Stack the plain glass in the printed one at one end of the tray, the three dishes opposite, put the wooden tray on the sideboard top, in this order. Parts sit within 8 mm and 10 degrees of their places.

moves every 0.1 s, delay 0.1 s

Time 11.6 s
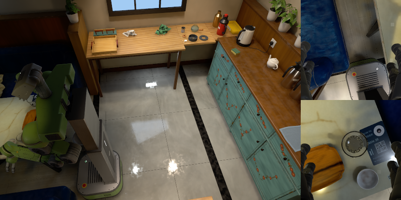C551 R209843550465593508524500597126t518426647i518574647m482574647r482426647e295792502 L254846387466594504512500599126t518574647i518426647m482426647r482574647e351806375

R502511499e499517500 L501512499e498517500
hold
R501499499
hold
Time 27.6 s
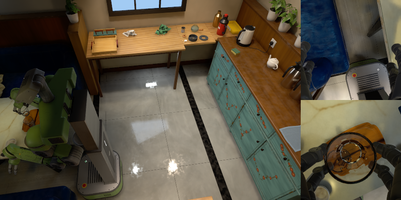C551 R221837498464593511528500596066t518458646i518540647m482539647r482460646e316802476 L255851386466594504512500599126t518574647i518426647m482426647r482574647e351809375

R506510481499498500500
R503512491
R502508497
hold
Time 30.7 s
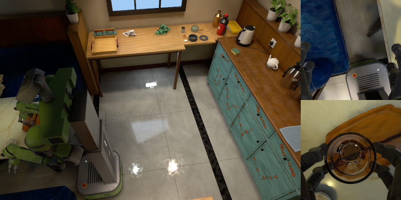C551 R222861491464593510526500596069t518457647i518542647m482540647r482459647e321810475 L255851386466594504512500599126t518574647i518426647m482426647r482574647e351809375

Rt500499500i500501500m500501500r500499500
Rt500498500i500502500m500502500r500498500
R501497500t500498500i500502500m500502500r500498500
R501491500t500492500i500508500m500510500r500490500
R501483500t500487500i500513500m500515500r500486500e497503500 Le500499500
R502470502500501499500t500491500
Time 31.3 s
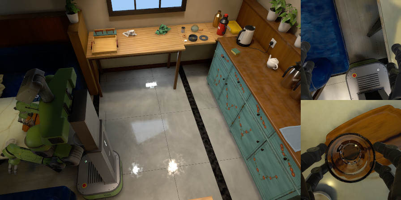C551 R222858491464593510526500597081t518451647i518547647m482547647r482453647e321810475 L254851386466594504512500599126t518574647i518426647m482426647r482574647e351809375

R503459506500502499500
R505460517499504499500
R508471529499506498500
R511488539499508497500
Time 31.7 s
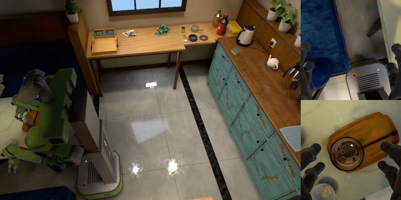C551 R224844495465593510529501596096t518444647i518556647m482556647r482444647e319806476 L255851386466594504512500599126t518574647i518426647m482426647r482574647e351809375

R512505545499508497500
R512516546499508497500
R513522545499509497500
R513525543499509497500
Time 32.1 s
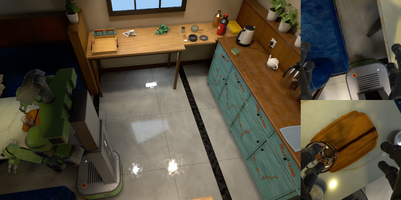C551 R228845513470595512540501592096t518444647i518556647m482557647r482444647e317805480 L255851386466594504512500599126t518574647i518426647m482426647r482574647e351809375

R512525542499508497500
R512526542499508498500
R512526542500509498500
R512526542500509497500
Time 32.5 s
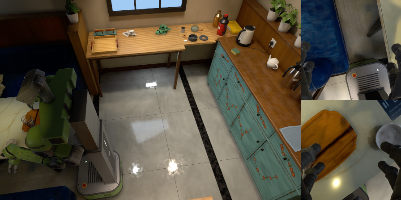C551 R234858535477596513553502585096t518444647i518556647m482557647r482444647e314807488 L254851386466594504512500599126t518574647i518426647m482426647r482574647e351809375

R512525541499508497500
R511523537499507498500
R509520533500507499500
R507515525501505499500
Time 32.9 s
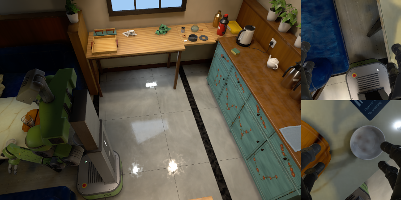C551 R239867550482598513562501579096t518444647i518556647m482557647r482444647e310808494 L254851386466594504512500599126t518574647i518426647m482426647r482574647e351809375

R505509516501503499500
R503504507
hold
hold
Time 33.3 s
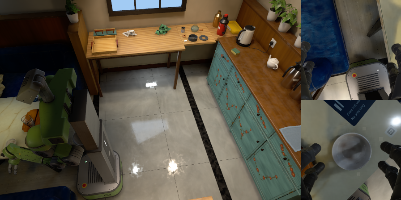C551 R241873558484598514566500575096t518444647i518556647m482557647r482444647e308808498 L254851387466594504512500599126t518574647i518426647m482426647r482574647e351809375

hold
R501506499t500504500i500498500m500498500r500503500
R502513498t500506500i500496500m500496500r500505500
R502518498i500495500m500496500r500505500
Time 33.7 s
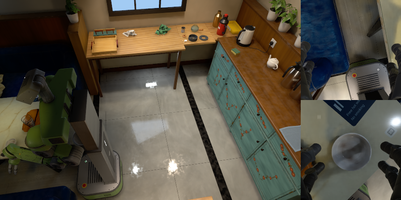C551 R241875558484598514566500575093t518446647i518555647m482556647r482445647e309809498 L255851386466594504512500599126t518574647i518426647m482426647r482574647e351809375

R501518499i500495500m500495500r500505500
R501515499i500495500m500495500r500505500
R501511499i500495500m500495500r500505500
R502506499t500502500i500495500m500495500r500505500
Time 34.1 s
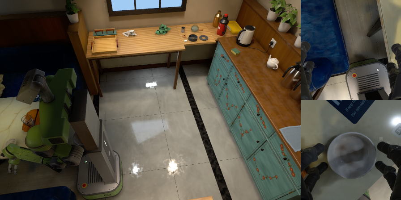C551 R241882558484598514566500575084t518450647i518549647m482550647r482451647e308811498 L254851387466594504512500599126t518574647i518426647m482426647r482574647e351809375

Rt500503500i500495500m500495500r500505500
Rt500504500i500495500m500495500r500505500
Rt500503500i500495500m500495500r500505500
Rt500503500i500501500m500495500r500501500
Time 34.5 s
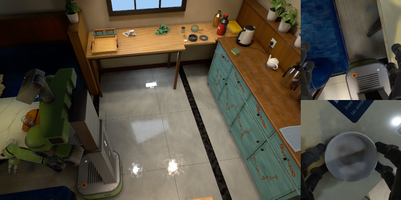C551 R241883558484598514566500575076t518453647i518545647m482545647r482456647e309812498 L255851386466594504512500599126t518574647i518426647m482426647r482574647e351809375

Rt500503500i500501500m500501500r500501500
Rt500504500m500501500r500501500
Rt500501500i500497500m500497500r500503500
Rt500504500i500490500m500489500r500509500
Rt500508499i500484498m500482498r500515498
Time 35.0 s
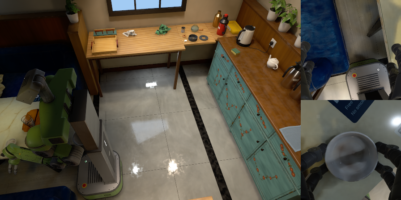C551 R241883558484598514566500575073t518456647i518546647m482545647r482456647e308812498 L254851386466594504512500599126t518574647i518426647m482426647r482574647e351809375

R501498499t500511499i500483498m500482498r500517498
R500491498500501500500i500485498
R497482494
R490476483500502500500
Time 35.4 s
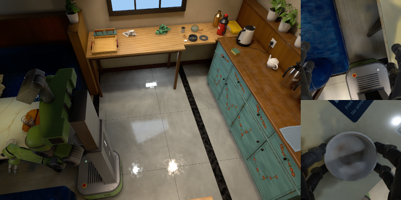C551 R241882557484598514566500575070t518457646i518542646m482542647r482457646e309811498 L254851387466594504512500599126t518574647i518426647m482426647r482574647e351809375

R483475469500504500500
R477481459500505500500
R474489454500505500500
R472496452500505500500
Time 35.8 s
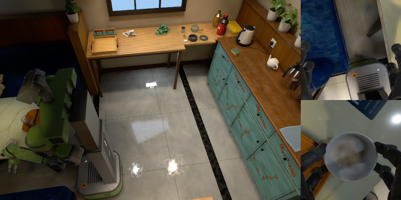C551 R234873546485598515570500571070t518457646i518542646m482542647r482457646e307808493 L255851386466594504512500599126t518574647i518426647m482426647r482574647e351809375

R473500453499505500500
R476502459499504501500
R481504466500503501500
R487506475500502500500
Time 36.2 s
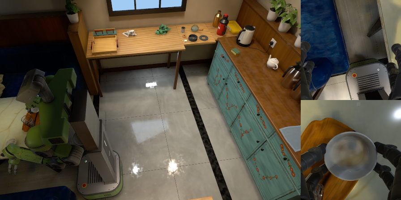C551 R221873525486598516575500566069t518457646i518542646m482540647r482459646e301807486 L254851386466594504512500599126t518574647i518426647m482426647r482574647e351809375

R493507485499502500500
R497505493
R500501498
hold
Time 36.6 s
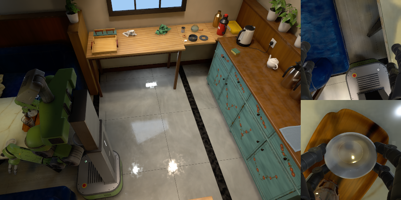C551 R218876519487598516577500564069t518457646i518542646m482540647r482459646e299807485 L254851386466594504512500599126t518574647i518426647m482426647r482574647e351809375

hold
R501499500496500497500
R501499501493500494500
R501498502491500492500
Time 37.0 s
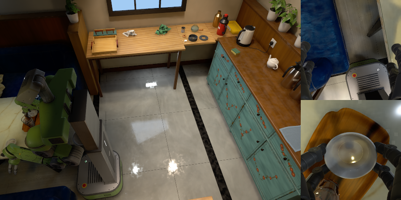C551 R218876519490599512577500564069t518457646i518542646m482540647r482459646e296805487 L255851386466594504512500599126t518574647i518426647m482426647r482574647e351809375

R502498501491499492500
hold
R501498499498500499500
Rm500487498r500513499
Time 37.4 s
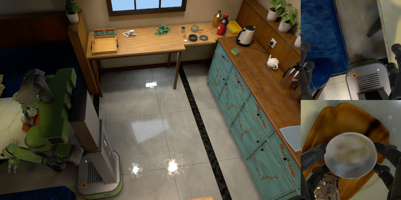C551 R218876519498600503576500565069t518457646i518542646m482540647r482459646e291801490 L254851387466594504512500599126t518574647i518426647m482426647r482574647e351809375

hold
R501500499
R500504499
R500508498
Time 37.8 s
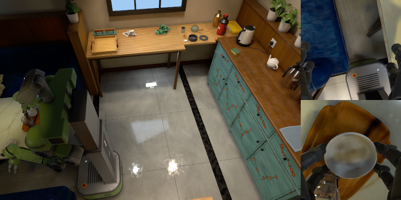C551 R218876519498600502577500564069t518457646i518542646m482540647r482459647e291801490 L255851386466594504512500599126t518574647i518426647m482426647r482574647e351809375

R500510498
R501509499
R501506499501500500500
R501503499
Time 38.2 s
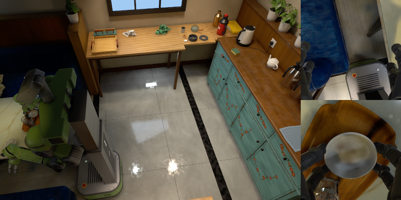C551 R218881519498600502577500564069t518457646i518542646m482540647r482459647e290803490 L254851386466594504512500599126t518574647i518426647m482426647r482574647e351809375

R501501499
R501500500
hold
hold
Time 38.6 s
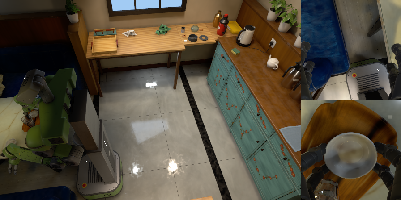C551 R218881519498600503577500564069t518457646i518542646m482540647r482459647e290803490 L255851386466594504512500599126t518574647i518426647m482426647r482574647e351809375

Rt500507499i500489499m500490499r500510499
R501501500t500502500i500496500m500497500r500503500
Rt500499500i500501500m500501500r500499500
Rt500499500i500501500m500501500r500499500
R501500499t500498500i500502500m500502500r500498500
R501498499t500498500i500502500m500502500r500498500
R501491500t500495500i500506500m500507500r500493500
R501482500t500490500i500510500m500513500r500488500
R501467499500499500500t500490500i500511500m500513500r500488500
